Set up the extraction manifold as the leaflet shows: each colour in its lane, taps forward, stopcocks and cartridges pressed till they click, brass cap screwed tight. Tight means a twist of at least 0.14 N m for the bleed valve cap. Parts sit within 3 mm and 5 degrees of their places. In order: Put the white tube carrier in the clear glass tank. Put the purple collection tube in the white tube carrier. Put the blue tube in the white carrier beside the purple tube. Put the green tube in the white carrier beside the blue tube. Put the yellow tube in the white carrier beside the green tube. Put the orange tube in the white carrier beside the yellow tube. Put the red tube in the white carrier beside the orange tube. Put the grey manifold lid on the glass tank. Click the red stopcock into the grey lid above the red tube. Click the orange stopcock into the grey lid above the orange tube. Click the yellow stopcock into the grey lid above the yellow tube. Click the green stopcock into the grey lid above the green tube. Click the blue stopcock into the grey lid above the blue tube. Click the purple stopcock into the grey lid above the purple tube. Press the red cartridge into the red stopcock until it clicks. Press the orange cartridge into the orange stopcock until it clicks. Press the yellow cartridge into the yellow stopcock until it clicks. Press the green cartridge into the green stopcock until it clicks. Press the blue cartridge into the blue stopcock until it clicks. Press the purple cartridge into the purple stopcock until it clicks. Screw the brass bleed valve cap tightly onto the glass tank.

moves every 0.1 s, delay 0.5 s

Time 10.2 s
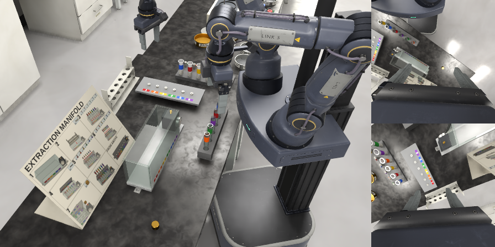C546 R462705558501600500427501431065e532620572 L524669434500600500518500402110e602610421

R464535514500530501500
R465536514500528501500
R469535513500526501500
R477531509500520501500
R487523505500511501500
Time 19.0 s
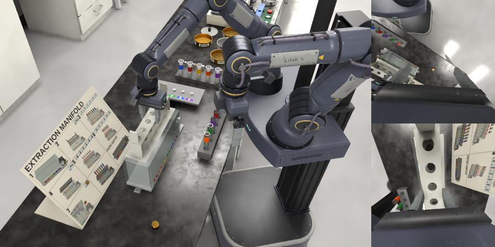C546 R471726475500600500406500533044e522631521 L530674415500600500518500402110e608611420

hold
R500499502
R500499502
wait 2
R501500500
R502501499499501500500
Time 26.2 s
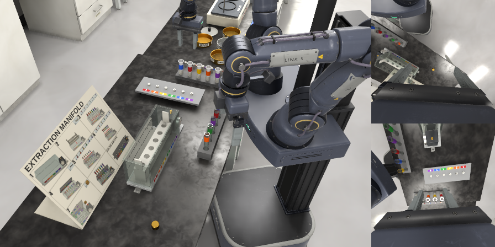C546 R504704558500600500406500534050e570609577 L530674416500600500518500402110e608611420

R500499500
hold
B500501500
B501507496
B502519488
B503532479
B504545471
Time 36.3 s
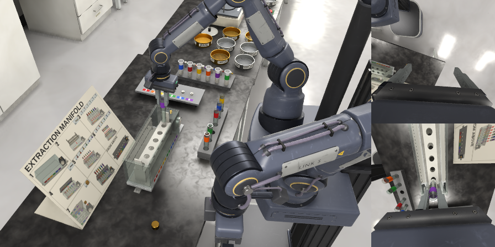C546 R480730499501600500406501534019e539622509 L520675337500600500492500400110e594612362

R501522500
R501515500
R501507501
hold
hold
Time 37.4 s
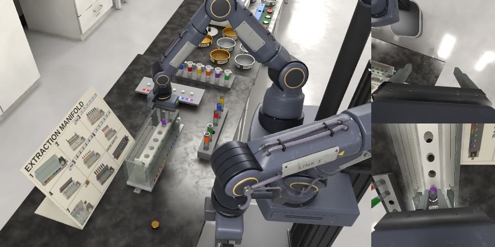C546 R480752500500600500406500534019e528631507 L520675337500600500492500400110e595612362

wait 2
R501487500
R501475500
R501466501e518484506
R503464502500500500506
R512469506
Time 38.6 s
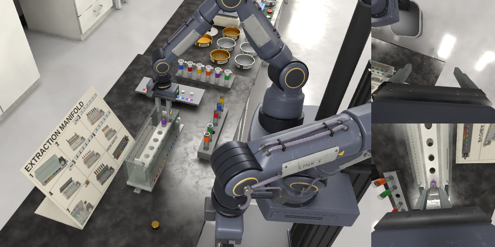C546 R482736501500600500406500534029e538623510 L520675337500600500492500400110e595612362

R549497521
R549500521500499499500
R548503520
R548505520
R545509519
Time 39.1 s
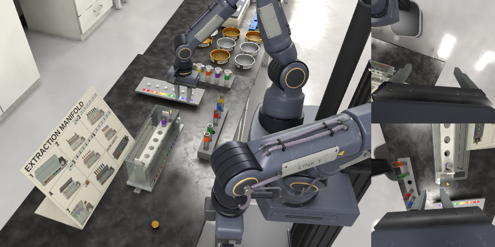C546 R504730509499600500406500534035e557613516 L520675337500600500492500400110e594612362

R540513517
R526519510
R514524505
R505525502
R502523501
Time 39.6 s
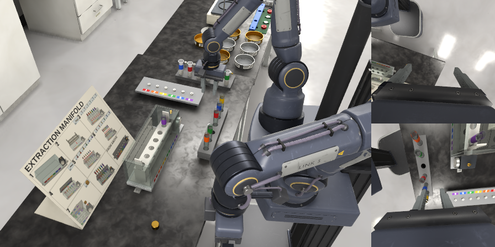C546 R529732520500600500406500533035e575610522 L520674337500600500492500400110e594612362

R501514500
hold
hold
hold
R500510501500500501500
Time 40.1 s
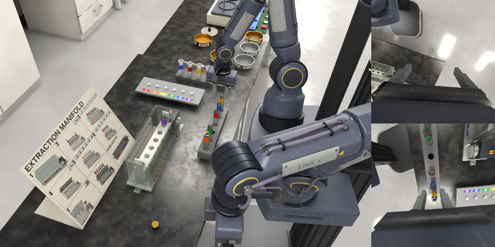C546 R536744523500600500406501533035e565612523 L520675337500600500492500400110e594612362

R500520501
R501524501
R500520500
R501512500
R501504500
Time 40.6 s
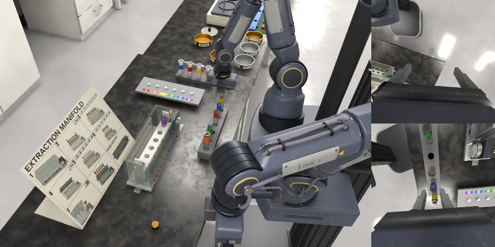C546 R536746523500600500406500533035e562614523 L520674337500600500492500400110e594612362

hold
R501499500500500500466
hold
hold
hold
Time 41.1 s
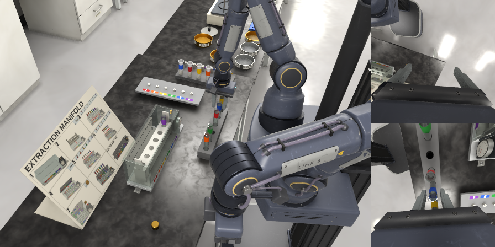C546 R536755523500600500406500533035e550619523 L520675337500600500492500400110e594612362

hold
hold
hold
hold
R501487500
R501472500e540482502
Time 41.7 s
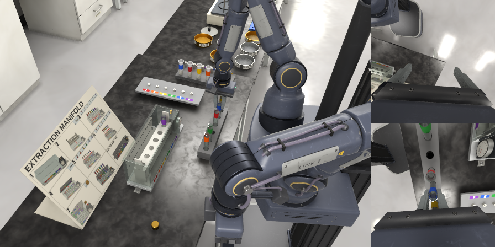C546 R536755523500600500406500533019e550619523 L520675337500600500492500400110e594612362

R501457500e561477502
R501450501e569480501
R500450500500500500500
R498453498
R488458493
R476465487
R464471480
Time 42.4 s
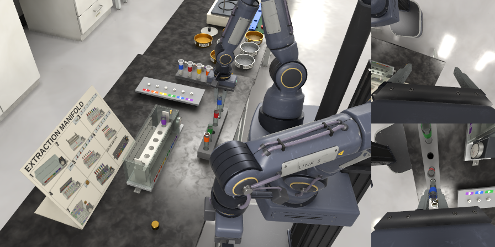C546 R536741523499600500406499533019e573611523 L520674337500600500492500400110e594612362

R458476476
R454479474
R454483474
R454486474
R453488473
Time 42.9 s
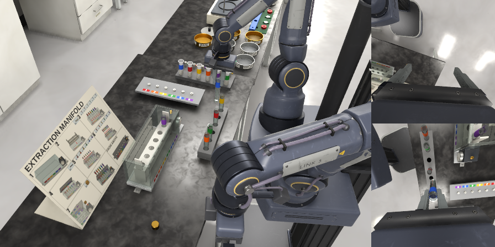C546 R530719519499600500406499533019e587609523 L520674337500600500492500400110e594612362

R454492474
R452495473
R453500474
R456506475
R466514481
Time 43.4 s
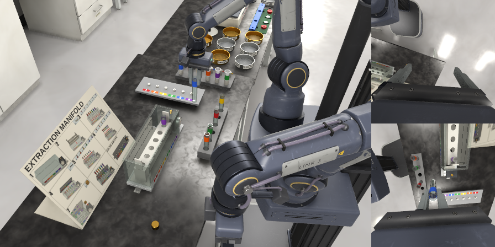C546 R505710506500600500406500533019e568610517 L520675337500600500492500400110e594612362

R478522488
R491529496
R498534500
R501533501
R501528501
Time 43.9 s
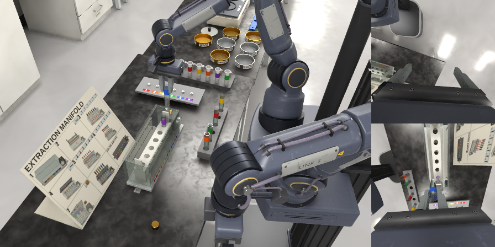C546 R480710492500600500406500533019e546617508 L520675337500600500492500400110e594612362

R502516501
R502505501
hold
hold
R501510501
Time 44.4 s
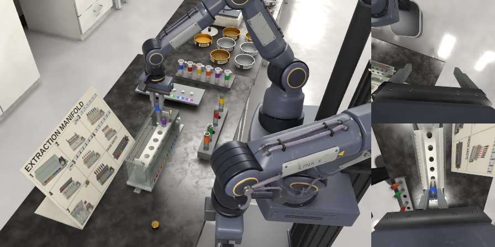C546 R476726489500600500406500533019e537622505 L520675337500600500492500400110e595612362

R501522501
R502532501
R502535501
R502533501
R501529501e484516500
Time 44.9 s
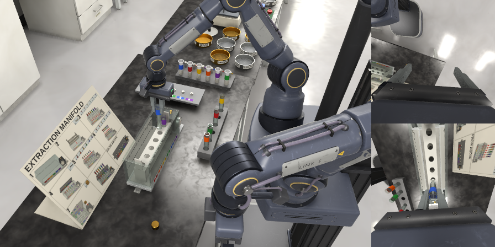C546 R476729490500600500406500533019e536623505 L520675337500600500492500400110e595612362

R500521500
R501514500
R501507501
R501502501
hold
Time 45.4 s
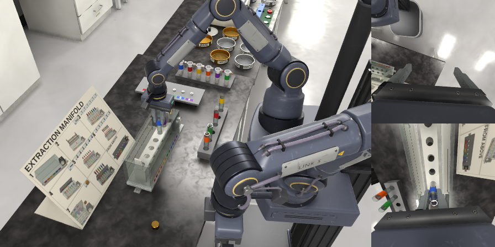C546 R476746490500600500406500533019e527631503 L520675337500600500492500400110e595612362

hold
R501499500500500500510
hold
hold
hold
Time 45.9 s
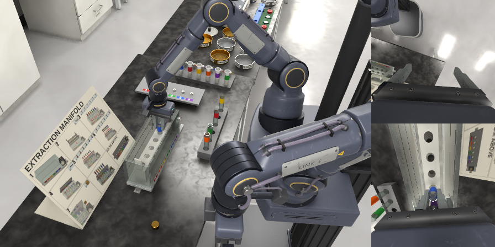C546 R476752490500600500406500533019e525633503 L520675337500600500492500400110e595612362

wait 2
R501486501
R501471501
R503462500
R508465500500500500506
R521470501
R536477501
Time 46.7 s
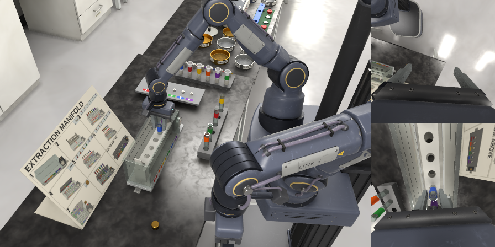C546 R476751490500600500406500533029e526632503 L520675337500600500492500400110e595612362

R548485501
R556491502e536479511
R557496502
R557500501
R555506501
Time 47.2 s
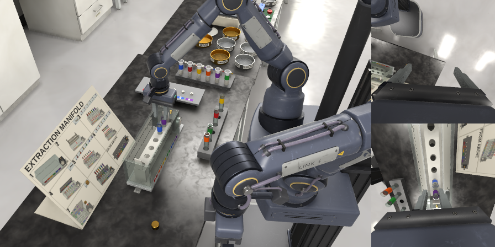C546 R482734490499600500406499533029e540621505 L520675337500600500492500400110e594612362

R552511501
R539517501
R525522501
R512526500
R504525500
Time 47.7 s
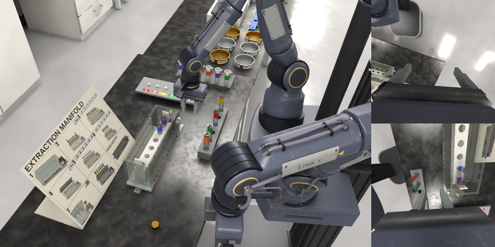C546 R511731490499600500406499533035e558611509 L520675337500600500492500400110e594612362

R501516501
hold
hold
hold
R500509500499500500500
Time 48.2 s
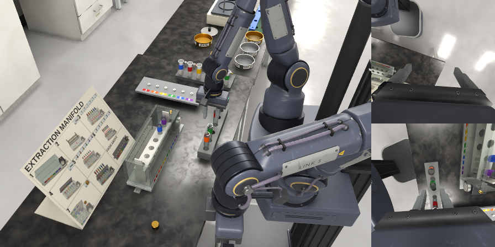C546 R525742490500600500406499533035e552613505 L520675337500600500492500400110e594612362

R500519500
R500523500
R501520500
R501512500500500500500
hold
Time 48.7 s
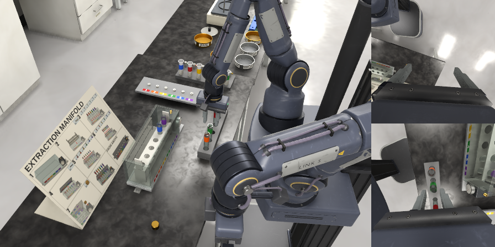C546 R525745490500600500406500533035e549614504 L520675337500600500492500400110e594612362

hold
R501499501500500500466
hold
hold
hold
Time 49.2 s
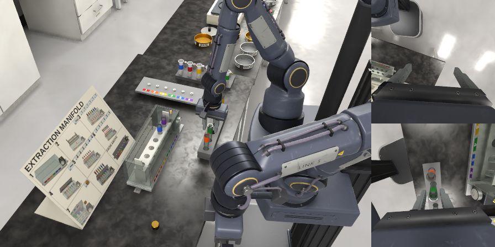C546 R525755490500600500406500533035e540620499 L520675337500600500492500400110e594612362

hold
hold
hold
hold
R501487500
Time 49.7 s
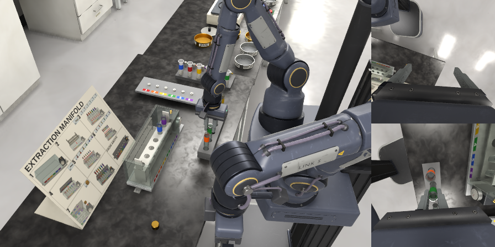C546 R525755490500600500406500533019e540620499 L520675337500600500492500400110e594612362

R501473500
R501460500e543478525
R501454500e550480528
R498455501
R493458499
R482464496
R469466494
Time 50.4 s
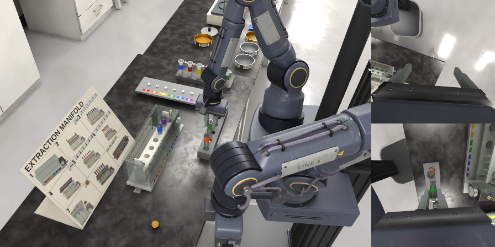C546 R525745490500600499406500533019e551614505 L520675337500600500492500400110e594612362

R460470492
R456473491
R454478491
R453480491
R452484491
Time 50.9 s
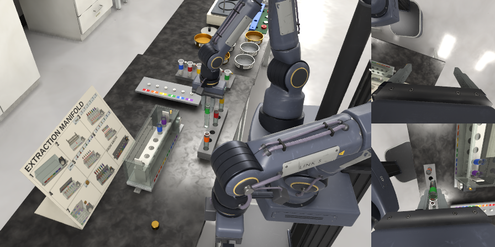C546 R518724488500600500406500533019e567609513 L520674337500600500492500400110e594612362

R451487490
R452493490
R457500492
R469510495
R483519497
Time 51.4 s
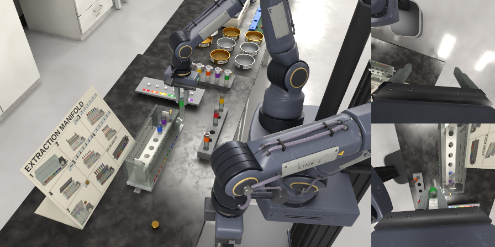C546 R493712483501600500406501533019e555612507 L520675337500600500492500400110e594612362

R494527499
R499533500
R501531501
R501526501
R501514501e493506502
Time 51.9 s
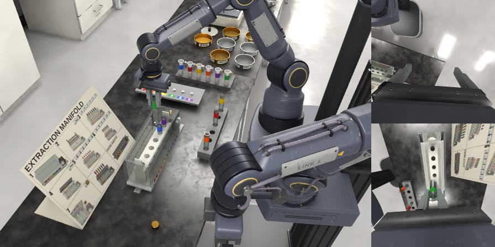C546 R473714480501600500406501533019e540620500 L520675337500600500492500400110e595612362

hold
hold
hold
R502511501
R502523502
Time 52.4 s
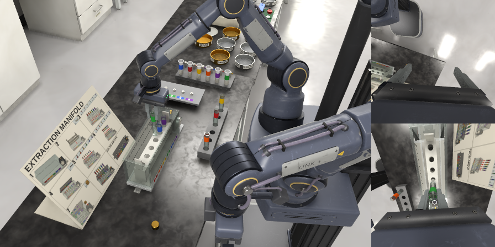C546 R472729479500600500406500533019e534625499 L520675337500600500492500400110e595612362

R502532502
R501534501
R502534500
R501530501
R501522501
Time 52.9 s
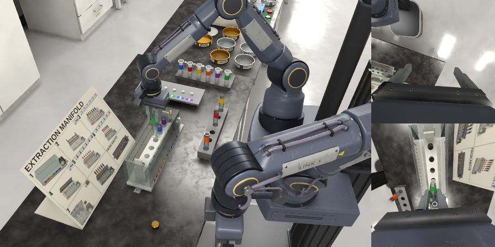C546 R473734480500600500406500533019e531627499 L520675337500600500492500400110e595612362

R501514500
R501507500
hold
hold
R501499501500500500510
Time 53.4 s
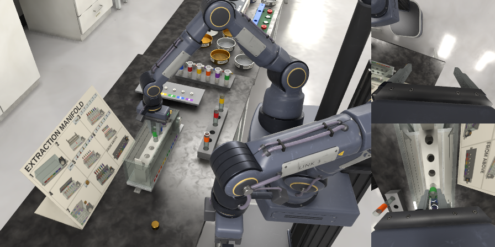C546 R473750480500600500406501533019e524634496 L520675337500600500492500400110e595612362

hold
hold
hold
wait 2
R501487500
R501475501500500501500
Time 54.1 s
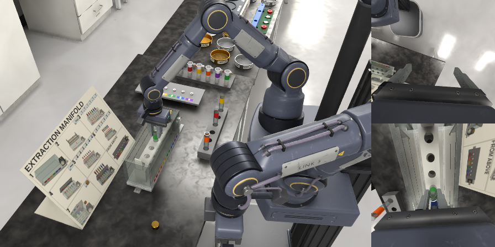C546 R473752480500600500406500533024e523635496 L520675337500600500492500400110e595612362

R502466501
R504464503500500500506
R511470509e518483512
R521477517
R532485526
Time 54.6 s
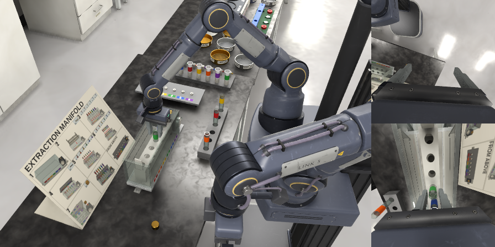C546 R473747480500600500406500533029e526632497 L520675337500600500492500400110e595612362

R539489532
R542494534
R541497533
R542499534
R541501534
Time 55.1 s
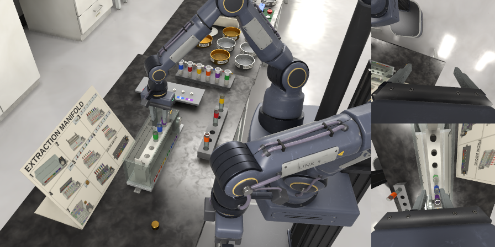C546 R481733486499600500406500533035e537622503 L520675337500600500492500400110e594612362

R543503534
R542504534
R541505533
R542507533
R542509533
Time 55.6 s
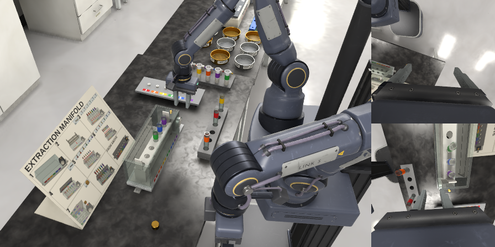C546 R502732504499600499406500533035e554614514 L520675337500600500492500400110e594612362

R540511532
R539514531
R536517528
R526519521
R516518512
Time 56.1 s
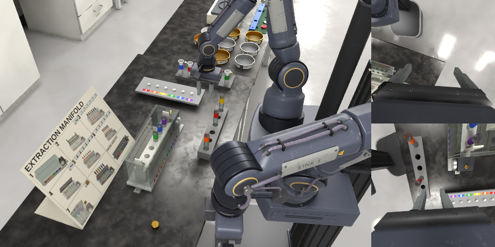C546 R524735521499600499406500533035e568611522 L520675337500600500492500400110e594612362

R507511506
R502503502501500500500
hold
hold
R501500500
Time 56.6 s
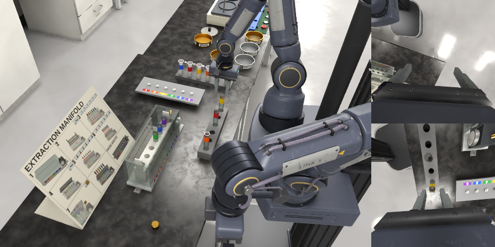C546 R540744533500600499406500533035e569613527 L520674337500600500492500400110e594612362

hold
R501505500
R500515500
R500522500500500499500
R500523500
R501517500
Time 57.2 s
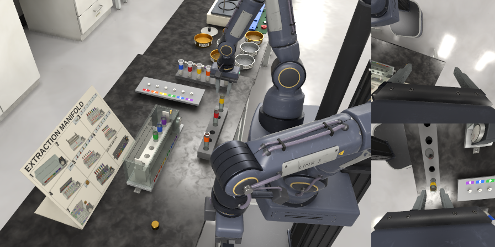C546 R540745534500600500406500533035e568613527 L520674337500600500492500400110e594612362

R501508500
hold
hold
R501499500500501500466
hold
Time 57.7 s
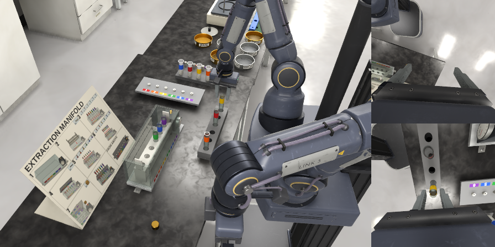C546 R540754534501600500406501533035e555619530 L520675337500600500492500400110e594612362

hold
hold
hold
hold
hold
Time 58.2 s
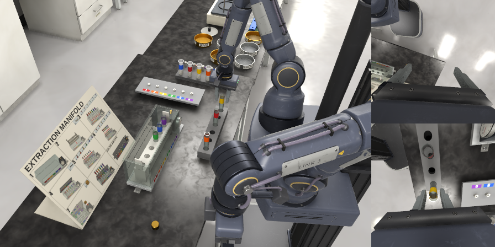C546 R540755534501600500406501534035e554620530 L520674337500600500492500400110e594612362

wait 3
R501487500
R501473500
R501461500e552478493
R500455499
R495458495500500500500
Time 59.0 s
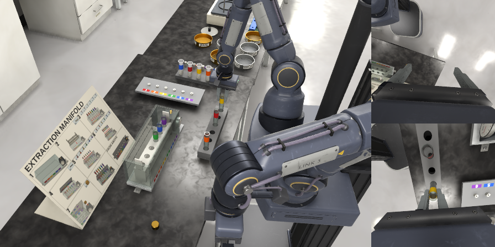C546 R540755534501600500406501534019e554620530 L520674337500600500492500400110e594612362

R487463487
R477468479
R469470472
R465475469
R463477467
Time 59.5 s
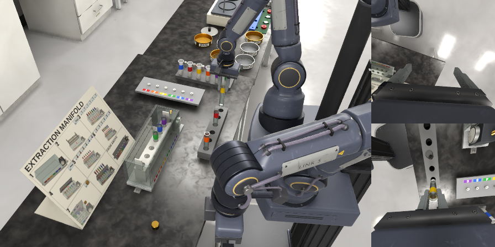C546 R539736533500600500406500534019e579610525 L520674337500600500492500400110e594612362

R462479466
R463482466
R463484465
R463485465
R463486466
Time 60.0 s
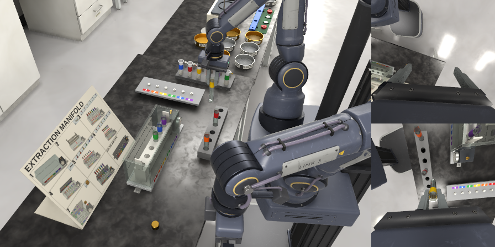C546 R523721519501600501406500534019e580609523 L520674337500600500492500400110e594612362

R461487464
R461489464
R462491465
R462493466
R461496464
